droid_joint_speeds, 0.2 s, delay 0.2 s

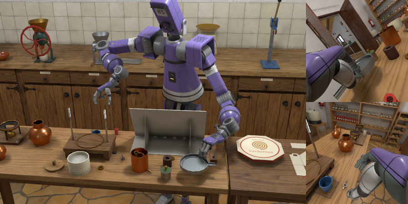R joints 84 67 -98 134 24 -89 145, 420 -260 1009, 39 20 -90, 49 -87 2, 63, tips 15 8 125, 23 86 126, 7 86 126, -10 40 66. L joints 2 30 31 85 87 -50 -65, 424 449 903, 48 -13 -87, -84 23 -50, 0, tips 18 -39 122, 22 -54 126, 3 -53 125, -12 -56 121. Torso joints 523. Base. Camera 1796 1180 1959, -72 -55 -43, -60 80 -2

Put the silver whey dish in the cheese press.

[0.00, 0.00, 0.00, 0.00, 0.00, 0.00, 0.00, 0.34, 0.000, 0.000, 0.000, 0.000, 0.000, 0.000, 0.000, 0.000, 0.000, 0.000, 0.000, 0.000, -0.04, 0.36, 0.16, 0.41, 0.01, -0.25, 0.63, 1.00, -0.005, 0.001, 0.000, 0.000, 0.000, 0.000, 0.000, 0.000, 0.000, 0.000, 0.000, 0.000, 0.000, 0.000, 0.000, 0.00]
